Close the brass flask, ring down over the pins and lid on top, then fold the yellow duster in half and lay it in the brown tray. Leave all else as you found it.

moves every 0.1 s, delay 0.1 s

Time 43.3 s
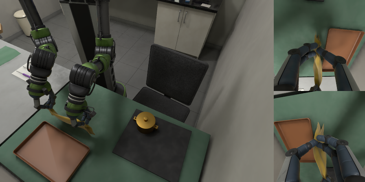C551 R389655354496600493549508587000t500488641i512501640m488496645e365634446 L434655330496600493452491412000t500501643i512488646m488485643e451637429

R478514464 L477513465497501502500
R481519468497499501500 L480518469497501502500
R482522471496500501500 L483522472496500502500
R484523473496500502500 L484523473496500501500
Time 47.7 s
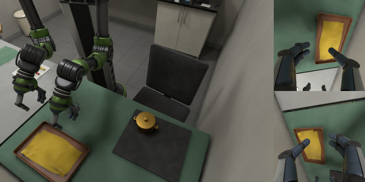C551 R374651356489597480547523585050t500466645i512533647m488533647e358639453 L418651332489597480453477415049t500533646i512467647m488467647e447639434

hold
hold
hold
hold
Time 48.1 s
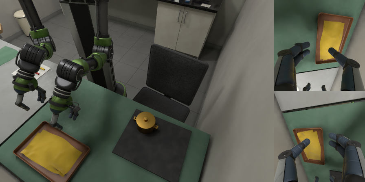C551 R374651356489597480547523585050t500466645i512533647m488533647e358639453 L418651332489597481452478415049t500533646i512467647m488467647e447639434

hold
R500499501 L500499501
hold
hold
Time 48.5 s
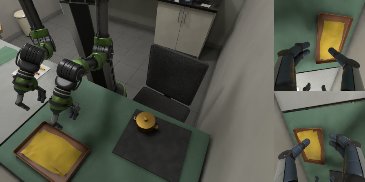C551 R374651356489597480547523585050t500466645i512533647m488533647e358639453 L418651332489597481452478415049t500533646i512467647m488467647e447639434

hold
hold
hold
R500500501
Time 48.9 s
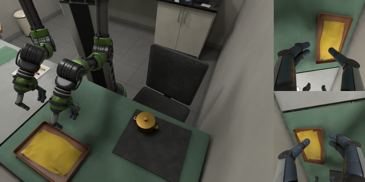C551 R374651356489597480547523585050t500466645i512533647m488533647e358639453 L418651332489597481452478415049t500533646i512467647m488467647e447639434

done
